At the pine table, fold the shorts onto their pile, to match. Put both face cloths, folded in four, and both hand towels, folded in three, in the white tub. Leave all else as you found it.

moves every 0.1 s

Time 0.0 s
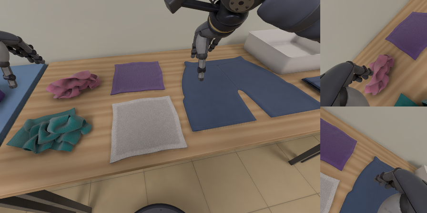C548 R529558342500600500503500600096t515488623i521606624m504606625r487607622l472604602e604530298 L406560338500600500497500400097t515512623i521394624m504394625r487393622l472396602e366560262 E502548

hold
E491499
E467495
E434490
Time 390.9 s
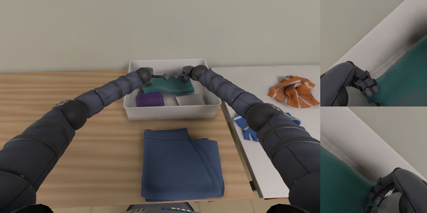C553 R539647411499598521487479597006t516538623i521560625m504558625r487553622l472556609e579591307 L487645404499598522497522402015t515468624i521439626m504438625r487438622l472436609e434591309 E500553

L500510502
L501506503
L500504502
hold
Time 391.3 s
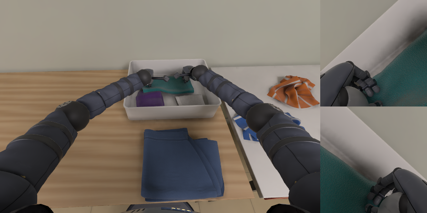C553 R538647411499598521487479597006t516538623i521560625m504558625r487553622l472556609e579591307 L487647405499598522497522402015t514467624i521439626m504438625r487438622l472436609e435591310 E500553

Lt501500501
hold
Lt501501501
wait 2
L499504502
L499504505
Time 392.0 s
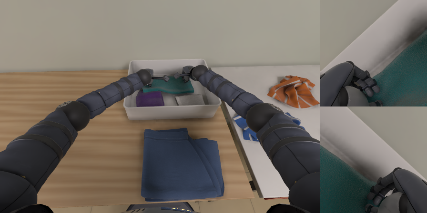C553 R538647411499598521487479597006t516538624i521560625m504558625r487553622l472556609e579591307 L487647405499598522497522402014t515467624i521439626m504438625r487438622l472436609e435591310 E500553

L499504507t501502501
L499504508
Rl500499500 L499505509
L498506509
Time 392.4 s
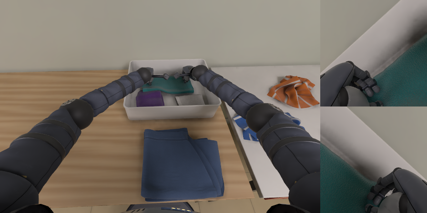C553 R538647411499598522487478597007t516537624i521560625m504558625r487553622l472556609e579591307 L487647408499598522497522402015t515468625i521439626m504438625r487438622l472436609e438590311 E500553

L498506509t502501500
L498506509
L498506509
L498506509t501502500
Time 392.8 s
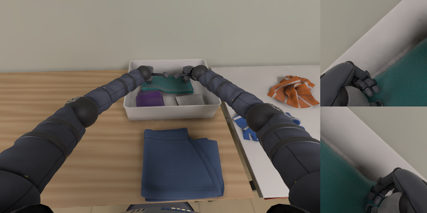C553 R538647411499598522487478597007t516537624i521560625m504558625r487553622l472555609e579591307 L486647412499598522497522402015t515467624i521439626m504438625r487438622l472436609e442589312 E500553

L499506508
L498507506500500500500
hold
hold
hold
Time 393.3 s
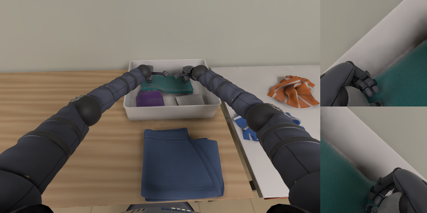C553 R538647411499598522487478597007t516537624i521560625m504558625r487553622l472555609e579591307 L486647414499598522497522402015t515468624i521439626m504438625r487438622l472436609e445588312 E500553

R500493502 L498497501
R499483502 L498486500t500503501i500499500
R499472501t499497500m500501500r500502500l500503500 L498473498e481490504
R500464498t499496500i500502500m500504500r500507500l500506500 L498462495t499503500i500498500m500498501r500498500l500498500
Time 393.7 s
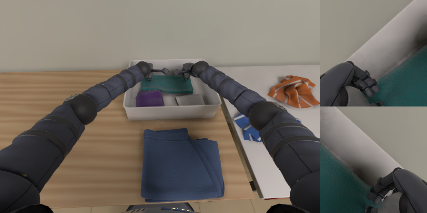C553 R538640411499598521487479597009t515535624i521560625m504558625r487554622l472556609e581589306 L486642412499598522497522402017t516470625i521438626m504438625r487438622l472436609e441586312 E500553

R501458494t500495500i500504500m500506500r500510500l499510500 L497456490t499501500i500498500
R502458490t500496500m500505500l500506500 L497456487t499502500i500497500m500496501r500496500l500496500
R503458486t500495500i500504500m500505500r500507500l500507500 L496458485m500497500
R504459483500500500500t500496500i500504500m500504500r500505500l501506500e522486496 L495460483t500502500i500497500m500497500r500497500l500497500e476485501
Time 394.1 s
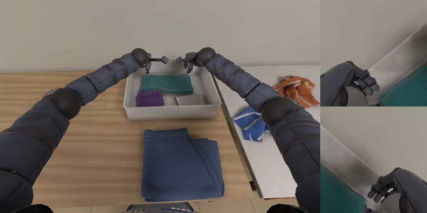C553 R539624408499598522487478597018t515530624i521563625m504563625r487563622l472564609e589584306 L485625409499598522497522403022t515472625i521435626m504435626r487435622l472433609e430581313 E500553

R504461480t500496500i500504500m500504500r500504500e522485496 L494461480t500502500i500497500r500498500l500498500
R504464478t500496500i500504500m500504500r500504500l500505500 L494464478t500502500m500498500r500498500l500498500
R504470477 L493470477499500501500t500503500i500497500m500497500r500497500l500497500
R504474478499500500500t500496500i500504500m500504500r500504500l500504500 L492475478
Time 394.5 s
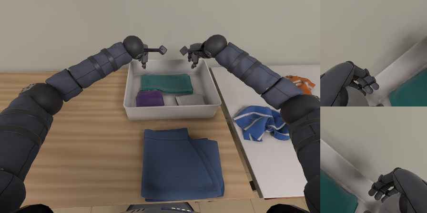C553 R541606398499598522487478597029t515525624i521569625m504569625r487569622l472572609e598579304 L482608399499598522497522402028t515474625i521432626m504432626r487431622l472429609e420575312 E500553

R504479478498500500500 L491479477498500500500t500504500i500497500m500497500r500497500l500497500
R504481477496500500500t500496500i500504500m500504500r500504500l500503500 L490481475496501499500
R504482475496500500500m500502500 L488482474496501500500t500504500i500496500m500496500r500497500l500496500
R504482473496501500500t500496500i500503500m500503500r500504500l500504500 L485483472496500500500i500498500m500498500l500498500
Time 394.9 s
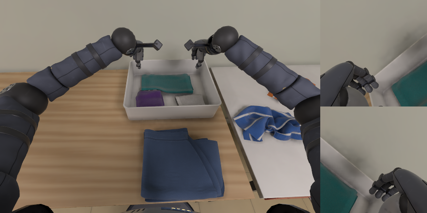C553 R543598388499598518487482598037t515521624i521573625m504573625r487574622l472575610e604576301 L477599388499598518496518402035t515478625i521428626m504428626r487428622l472426609e412573309 E500553

R504484472496501500500 L483483470496500500500t500504500i500496500m500496500r500496500l500496500
R504485471496500500500t500496500i500503500m500504500r500503500l500504500 L482484469496501500500t500502500i500498500e474491488
R504486469496500500500 L480486468496501500500t501504500i500496500m500496500r500496500l500496500
R504487468496500500500t500496500i500504500m500504500r500503500l500503500e514491491 L478487466496500500500t501502500i500498500
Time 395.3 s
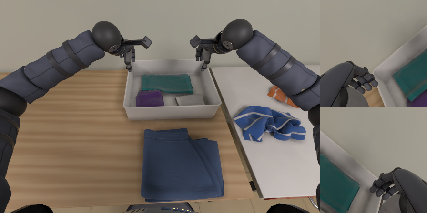C553 R544591375499599513488487598045t515517624i521576625m504577625r487577622l472580610e609573298 L469592374499599513496513401043t515482625i521425626m504424626r487424622l472422609e401570304 E500553

R504489466496500499500m500502500e515491490 L477489464496500500500t500504500i500496500m500497500r500497500l500497500
R504490465496501499500t500496500i500504500m500503500r500504500l500503500 L476491462496500500500
R504493464496501500500 L474494461496500500500t500504500i500496500m500497500r500496500l501496500
R504495464497500500500i500502500m500503500r500503500l500503500 L474495462496501499500
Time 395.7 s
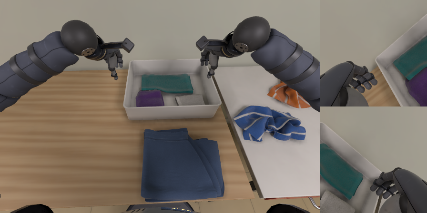C553 R546587359499600508489492599053t514513624i521580625m504580625r487581622l472583610e615570293 L459588358499600509496509400050t515486625i521420626m504421626r487420622l472418609e389568296 E500553

R503497470497500500500 L479497468496501499500t500503500i500498500m500497500
R502498479m500501500 L485499477l500499500
R502500491498500500500 L492500490
R501501498 L498501498
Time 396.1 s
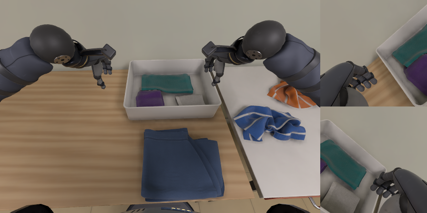C553 R547586350499600505489495599054t514512624i521581625m504582625r487582622l472585610e618569290 L452587348500600506495506400055t515488625i521419626m504418626r487418622l473415609e382567288 E500553

hold
hold
hold
B500500503
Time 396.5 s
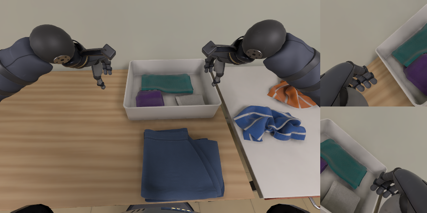C553 R547586350499600505489495599055t514512624i521581625m504582625r487582622l472585610e618569290 L452587347500600505495505400056t515488625i521419626m504418626r487418622l473415609e382567288 E500553

B500500509
B500500516
B500500522
B500500528
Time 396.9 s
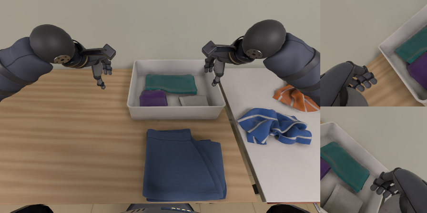C553 R547586350499600505489495599055t514512624i521581625m504582625r487582622l472585610e618569290 L452587347500600505495505400056t515488625i521419626m504418626r487418622l473415609e381567288 E500553

R499500500 L499500499 B500500534
B500500539
R499500500 L499500500 B500500544
B500500550
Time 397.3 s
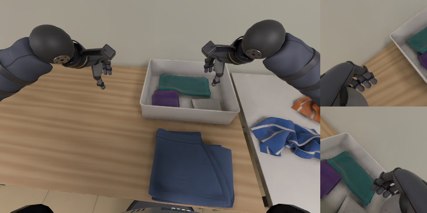C553 R547586350499600505489495599055t514512624i521581625m504582625r487582622l472585610e618569290 L452587347500600505495505400056t515488625i521419626m504418626r487418622l473415609e381567288 E500553

B500500555
L499500499 B500500560
B500500564
B500500568
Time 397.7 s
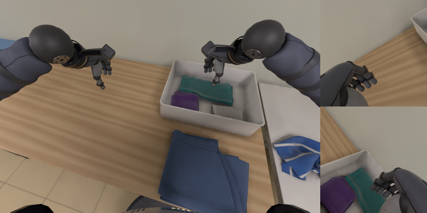C553 R547586350499600505489495599055t514512624i521581625m504582625r487582622l472585610e618569290 L452587347500600505495505400056t515488625i521419626m504418626r487418622l473415609e381567287 E500553

R499500500 B500500571
B500500575
L499499500 B500500578
B500500580
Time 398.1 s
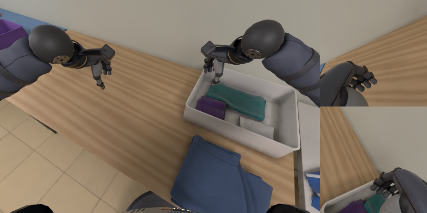C553 R547587350499600505489495599055t514512624i521581625m504582625r487582622l472585610e618569290 L452587347500600505495505400056t515488625i521419626m504418626r487418622l473415609e381567287 E500553

B500500582
L500500499 B500500584
B500500585
B500500586
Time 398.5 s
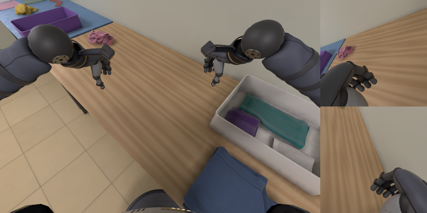C553 R547587350500600505489495599055t514512624i521581625m504582625r487582622l472585610e618569290 L452587347500600505495505400056t515488625i521419626m504418626r487418622l473415609e381567287 E500553

B500500586
B500500586
B500500585
B500500584
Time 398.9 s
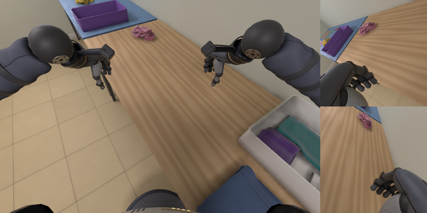C553 R547587350500600505489495599055t514512624i521581625m504582625r487582622l472585610e618569290 L452587347500600505495505400056t515488625i521419626m504418626r487418622l473415609e381567287 E500553

B500500582
B500500580
B500500577
B500500574
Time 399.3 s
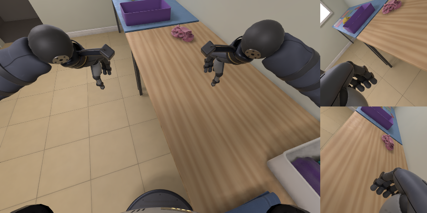C553 R547586350500600505489495599055t514512624i521581625m504582625r487582622l472585610e618569290 L452587347500600505495505400056t515488625i521419626m504418626r487418622l473415609e381567287 E500553

B500500570
B500500567
B500500563
B500500558
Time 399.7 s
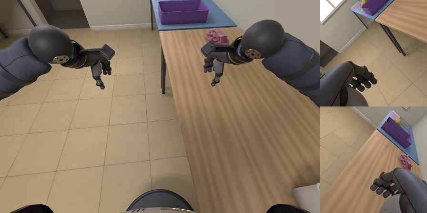C553 R547586350500600505489495599055t514512624i521581625m504582625r487582622l472585610e618569290 L452587347500600505495505400056t515488625i521419626m504418626r487418622l473415609e381567287 E500553

B500500553
L501500500 B500500548
B500500543
R501499499 B500500537
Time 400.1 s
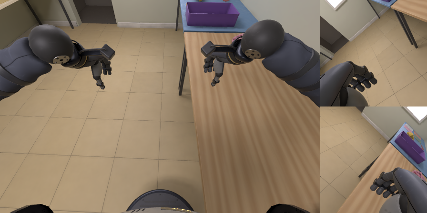C553 R547586350500600505489495599055t514512624i521581625m504582625r487582622l472585610e618569290 L452587347500600505495505400056t515488625i521419626m504418626r487418622l473415609e381567287 E500553

L501499500 B500500531
R501500500 B500500526
R501500500 B500500520
L501500500 B500500513
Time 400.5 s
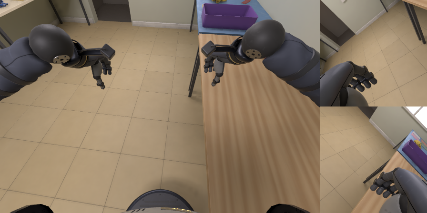C553 R547586350500600505489495599055t514512624i521581625m504582625r487582622l472585610e618569290 L452587347500600505495505400056t515488625i521419626m504418626r487418622l473415609e381567288 E500553

R501500500 B500500506
L501500500 B501500502
B505500500
B510500500
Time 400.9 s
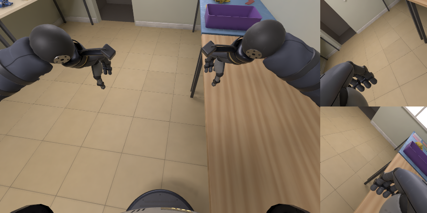C553 R547586350500600505489495599055t514512624i521581625m504582625r487582622l472585610e618569291 L452587348500600505495505400056t515488625i521419626m504418626r487418622l473415609e381567288 E500553

R500501501 B516500500
B522500500
B527500499
B532500499
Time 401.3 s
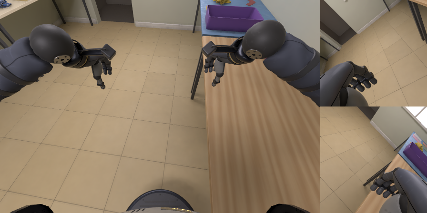C553 R547586350500600505489495599055t514512624i521581625m504582625r487582622l472585610e618569290 L452587348500600505495505400056t515488625i521419626m504418626r487418622l473415609e382567288 E500553

B537500500
B542500500
B546500500
B551500500
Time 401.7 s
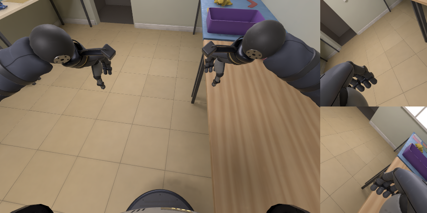C553 R547586350499600505489495599055t514512624i521581625m504582625r487582622l472585610e618569293 L452587348500600505495505400056t515488625i521419626m504418626r487418622l473415609e382567291 E500553

B555500500
R500500501 B558500500
B561500500
B564500501
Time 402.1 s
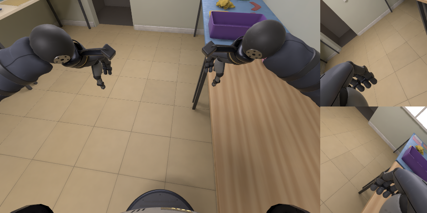C553 R547586350499600505489495599055t514512624i521581625m504582625r487582622l472585610e618569290 L452587347500600505495505400056t515488625i521419626m504418626r487418622l473415609e382567288 E500553

B567500501
B570500500
B572500500
B573500500
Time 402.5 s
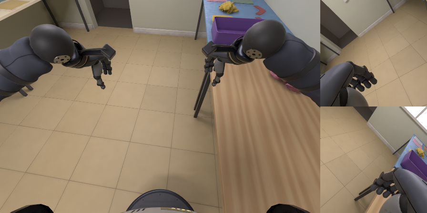C553 R547586350500600505489495599055t514512624i521581625m504582625r487582622l472585610e618569290 L452587347500600505495505400056t515488625i521419626m504418626r487418622l473415609e382567288 E500553

B573500500
B574500500
B575500500
B575500500
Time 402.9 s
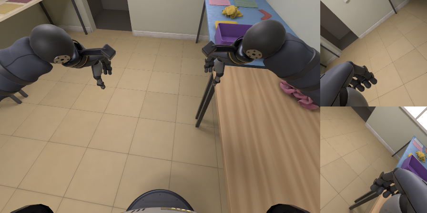C553 R547586350500600505489495599055t514512624i521581625m504582625r487582622l472585610e618569290 L452587348500600505495505400056t515488625i521419626m504418626r487418622l473415609e382567288 E500553

B573500500
B572500500
B571500500
B570500500
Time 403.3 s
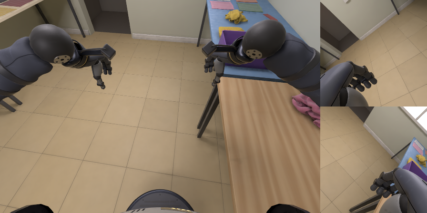C553 R547586350500600505489495599055t514512624i521581625m504582625r487582622l472585610e618569290 L452587347500600505495505400056t515488625i521419626m504418626r487418622l473415609e382567288 E500553

B567500500
B564500500
B562500500
B559500501
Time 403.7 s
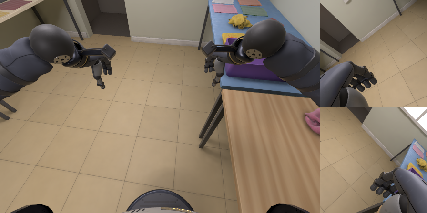C553 R547586350500600505489495599055t514512624i521581625m504582625r487582622l472585610e618569290 L452587347500600505495505400056t515488625i521419626m504418626r487418622l473415609e382567287 E500553

B554500501
B550500500
B546500500
B542500500
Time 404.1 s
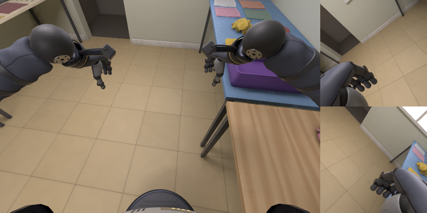C553 R547586350500600505489495599055t514512624i521581625m504582625r487582622l472585610e618569290 L452587347500600505495505400056t515488625i521419626m504418626r487418622l473415609e382567287 E500553

B537500500
B532500500
B527500500
B521500500
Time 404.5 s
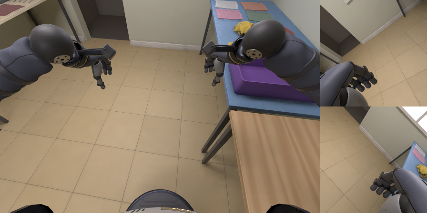C553 R547586350499600504489495599055t514512624i521581625m504582625r487582622l472585610e618569290 L452587347500600505495505400056t515488625i521419626m504418626r487418622l473415609e382567287 E500553

B516500500
B511500500
hold
B502500498
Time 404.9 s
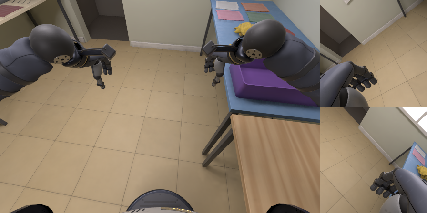C553 R547586350499600505489495599055t514512624i521581625m504582625r487582622l472585610e618569290 L452587347500600505495505400056t515488625i521419626m504418626r487418622l473415609e382567287 E500553

B502500493
B503500486
B505500478
B508500472
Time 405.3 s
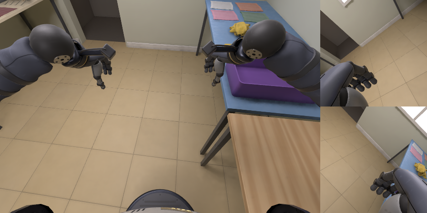C553 R547586350500600505489495599055t514512624i521581625m504582625r487582622l472585610e618569290 L452587348500600505495505400056t515488625i521419626m504418626r487418622l473415609e382567288 E500553

R502500500 L502500501 B510500466
B511500460
B512500454
B514499449
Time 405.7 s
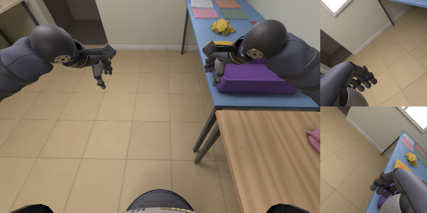C553 R548586350500600505489495599055t514512624i521581625m504582625r487582622l472585610e619569290 L453587348500600505495505400056t515488625i521419626m504418626r487418622l473415609e382567288 E500553

L501500500 B516499443
B517499439
R501501501 B518499435
B519499430
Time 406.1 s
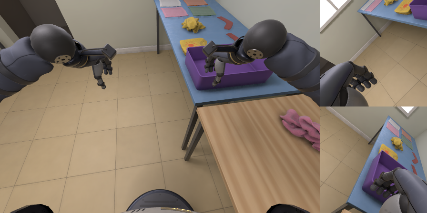C553 R548586350500600505489495599055t514512624i521581625m504582625r487582622l472585610e619569290 L453587348500600505495505400056t515488625i521419626m504418626r487418622l473415609e382567288 E500553

R501500499 B520499426
B521499423
L501500500 B522498421
B523498418
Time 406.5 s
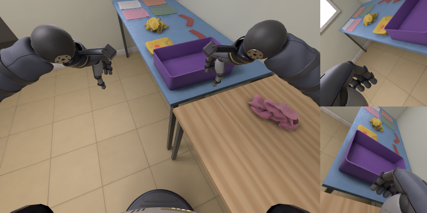C553 R548586349500600505489495599055t514512624i521581625m504582625r487582622l472585610e621569287 L453587348500600505495505400056t515488625i521419626m504418626r487418622l473415609e384567293 E500553

B523498417
B523498416
B523498415
B523498415
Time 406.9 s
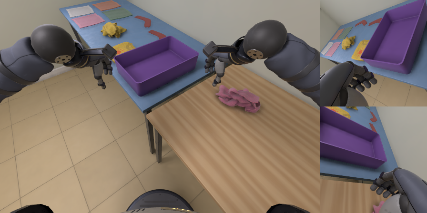C553 R548586349499600505489495599055t514512624i521581625m504582625r487582622l472585610e619569289 L453587348500600505495505400056t515488625i521419626m504418626r487418622l473415609e382567288 E500553

L501499500 B523498416
B523498417
B523498418
B523498420
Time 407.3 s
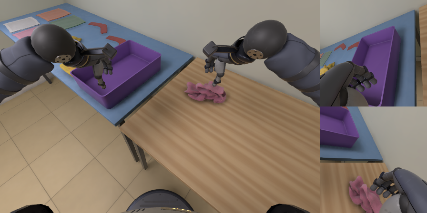C553 R548586349499600505489495599055t514512624i521581625m504582625r487582622l472585610e619569289 L453587348500600505495505400056t515488625i521419626m504418626r487418622l473415609e382567288 E500553

B522498423
L500500499 B520498427
B519498430
B519498434
